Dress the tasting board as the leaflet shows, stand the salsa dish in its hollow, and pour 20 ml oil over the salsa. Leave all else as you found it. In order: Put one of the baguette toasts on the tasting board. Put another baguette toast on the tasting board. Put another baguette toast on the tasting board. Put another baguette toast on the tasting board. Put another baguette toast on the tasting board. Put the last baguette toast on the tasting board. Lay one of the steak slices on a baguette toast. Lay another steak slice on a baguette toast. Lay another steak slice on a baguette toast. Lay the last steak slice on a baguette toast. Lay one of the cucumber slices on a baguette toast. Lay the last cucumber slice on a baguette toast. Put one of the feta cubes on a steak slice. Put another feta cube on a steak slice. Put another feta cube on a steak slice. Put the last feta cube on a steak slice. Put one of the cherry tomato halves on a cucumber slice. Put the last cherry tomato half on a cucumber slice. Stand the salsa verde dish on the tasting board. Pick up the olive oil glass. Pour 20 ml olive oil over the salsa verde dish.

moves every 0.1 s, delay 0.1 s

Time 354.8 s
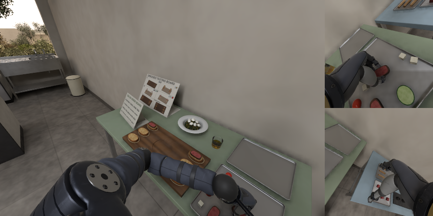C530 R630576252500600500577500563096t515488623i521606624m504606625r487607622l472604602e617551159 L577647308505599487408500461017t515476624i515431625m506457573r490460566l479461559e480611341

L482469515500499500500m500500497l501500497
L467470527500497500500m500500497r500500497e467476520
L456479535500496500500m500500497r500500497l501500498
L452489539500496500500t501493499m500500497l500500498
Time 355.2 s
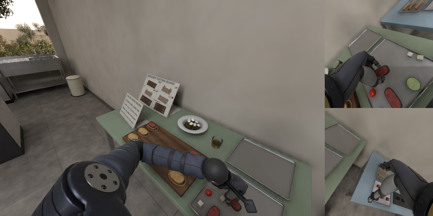C530 R630577252500600500577500563096t515488623i521606624m504606625r487607622l472604602e617551159 L567636317506599488409500459016t515475624i515432625m506457570r490460562l479461557e472605346

L450496541500496500500m500500497r500500497l500500498
L451499541500496500500
L451500540500496501500m500500497r500499497l500499498
L451500540499496501500
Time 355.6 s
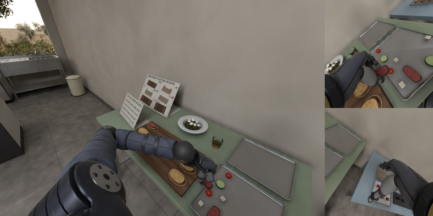C530 R630576252500600500577500563096t515488623i521606624m504606625r487607622l472604602e617551159 L542634337507599488412500452016t515475624i515432625m506457566r490460559l479460554e439585350

L451500541499495500500
L451500541500495500500m500499499r500499499l500499498
L451500540500495500500
L451500541500495501500
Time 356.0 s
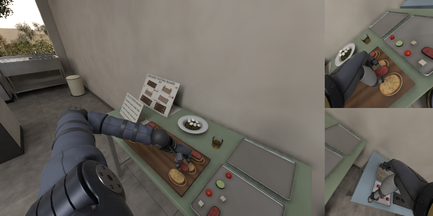C530 R630576252500600500577500563096t515488623i521606624m504606625r487607622l472604602e617551159 L521634354508599488416500446016t515475624i515432625m506456564r490459557l478459552e421559344

L451500541500495501500r499499499e483452483
L452500540500495500500e491460485
L456500536500495500500e495467488
L460501533500496500500e497478491
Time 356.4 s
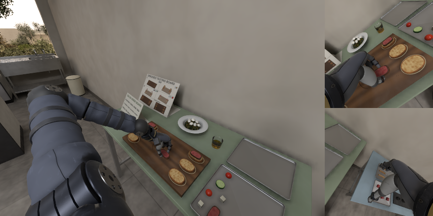C530 R630576252500600500577500563096t515488623i521606624m504606625r487607622l472604602e617551159 L499634372508599489420500439016t515475624i515432625m506456564r490458557l478459551e416540338

L461500533500496500500e492493490
L459499535500496500500e485506487
L457499535500496500500
L455500537500496500500
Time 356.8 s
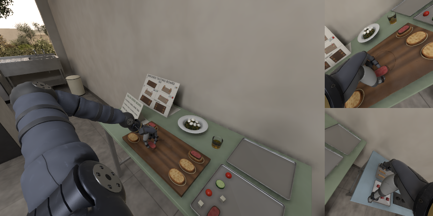C530 R630576252500600500577500563096t515488623i521606624m504606625r487607622l472604602e617551159 L484634385509599489424500435016t515475624i515432625m506456564r490458557l478459551e412539334

L453500539500497501500
L452500539500497501500
L454500537500497500500
L464500530501498500500
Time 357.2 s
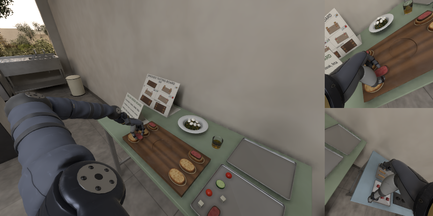C530 R630576252500600500577500563096t515488623i521606624m504606625r487607622l472604602e617551159 L460634404510599490428500430016t515475624i515432625m506456564r490458557l478459551e408548331

L475500521501498501500
L487500511
hold
hold
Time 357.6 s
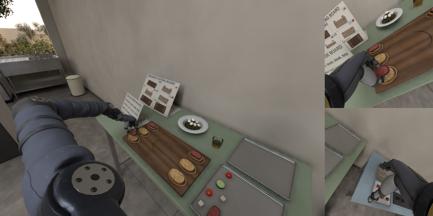C530 R630576252500600500577500563096t515488623i521606624m504606625r487607622l472604602e617551159 L453634410509599490429500429016t515475624i515432625m506456564r490458557l478459551e408550333

L500499499500500500500
hold
L500500500
hold
hold
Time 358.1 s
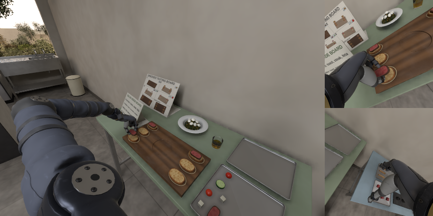C530 R630576252500600500577500563096t515488623i521606624m504606625r487607622l472604602e617551159 L453634410509599490429500429016t515475624i515432625m506456564r490458557l478459551e408550333

hold
L501500500
hold
L500500500
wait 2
L500505500
L499513499
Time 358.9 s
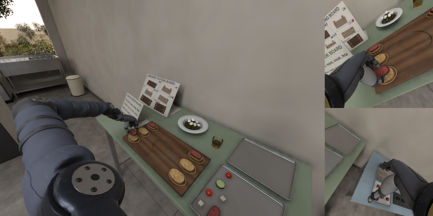C530 R630576252500600500577500563096t515488623i521606624m504606625r487607622l472604602e617551159 L454634410509599490430500429016t515475624i515432625m506456564r490458557l478459551e409550333

L499517499
L500516500
L500510500t500497499i500503499
Lt500501500i500499500
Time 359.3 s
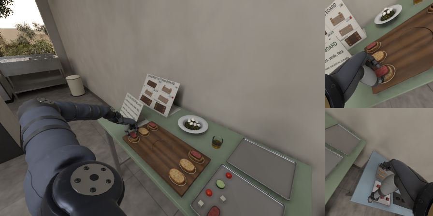C530 R630576252500600500577500563096t515488623i521606624m504606625r487607622l472604602e617551159 L454640410510599490429500429016t515475624i515432625m506456564r490458557l478459551e410552334

Lt500502500i500498500
L500499499t500503500i500497500
Lt500504500i500496500
Lt500505500i500496500m500501503r500500502l500501501
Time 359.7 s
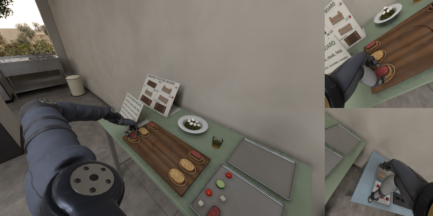C530 R630576252500600500577500563096t515488623i521606624m504606625r487607622l472604602e617551159 L453641410509599490429500429021t515478624i515429625m506456564r490458557l478459551e410553335

Li500497500m500500506l501503503
Li500498500m500500506r500502506l500502505
L500494500m500500506r500501504
L500486500m500500504r500500504l500500502
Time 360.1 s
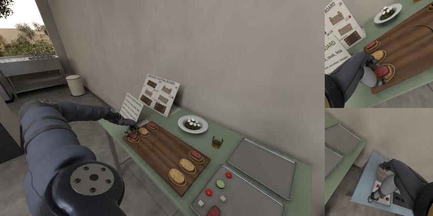C530 R630576252500600500577500563096t515488623i521606624m504606625r487607622l472604602e617551159 L453641409509599490429500429026t515482624i515425625m506456570r490459561l478461555e410552334

L500476500m500500503r500499503l501500502
L500467499m500500502r500500502
L500466499r500500502l501500502
L500473500l500500502
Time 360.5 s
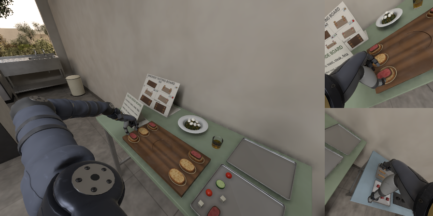C530 R630576252500600500577500563096t515488623i521606624m504606625r487607622l472604602e617551159 L453629409509599491430500429027t515482624i515425625m506456574r490459564l479461558e407548331

L500484500r500501501
L500494501r500501501
hold
hold
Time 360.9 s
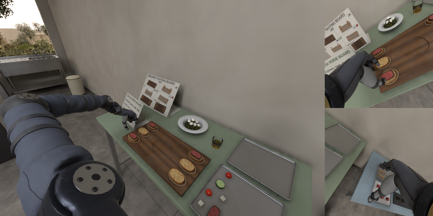C530 R630576252500600500577500563096t515488623i521606624m504606625r487607622l472604602e617551159 L453623410509599490430500429027t515482624i515425625m506456574r490459566l478461559e406546330

hold
L502500499500501500500
L509502497499503499500
L521504493497506499500
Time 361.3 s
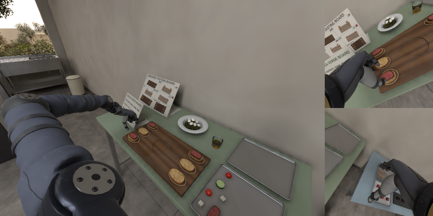C530 R630576252500600500577500563096t515488623i521606624m504606625r487607622l472604602e617551159 L455624409510599489428500431027t515482624i515425625m506456574r490460566l478461559e407547330

L535507489495510499500
L548510483494514499500
L558511475493517499500
L565511467491520499500
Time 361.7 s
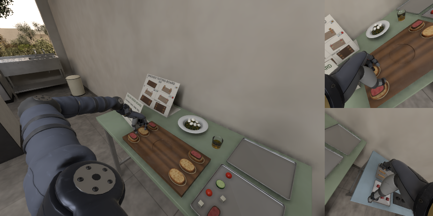C530 R630576252500600500577500563096t515488623i521606624m504606625r487607622l472604602e617551159 L472627403509598481418496444027t515482624i515425625m506456574r490460566l478461559e410550335

L570510459490523499500
L572509452490525499500
L571507445491527499500
L568503439491528499500
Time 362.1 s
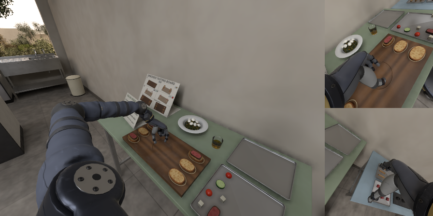C530 R630576252500600500577500563096t515488623i521606624m504606625r487607622l472604602e617551159 L502631383500594465403491478027t515482624i515425625m506456574r490460566l478461559e421560345

L563500435492528500500e540533518
L556497434493528499500e542537514
L548494434495528499500e542537509
L542490436497526498500e544536505
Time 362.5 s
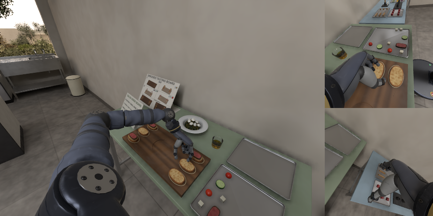C530 R630576252500600500577500563096t515488623i521606624m504606625r487607622l472604602e617551159 L531630351481589459404492527027t515482624i515424625m506456574r490460566l478461559e443578354

L536488440498524498500e544535501
L529487445499522498500e543534497
L524485451500519497500e540531493
L519485458500516496500e536528490
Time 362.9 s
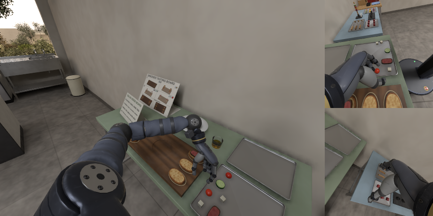C530 R630576252500600500577500563096t515488623i521606624m504606625r487607622l472604602e617551159 L544625326471590466419496558027t515482624i515424625m506456574r490460566l478461559e462593353

L515485464501514496500e533525488
L512487469501511496500e530522487
L509488475501508497500e525519488
L507490481501506497500e521515489
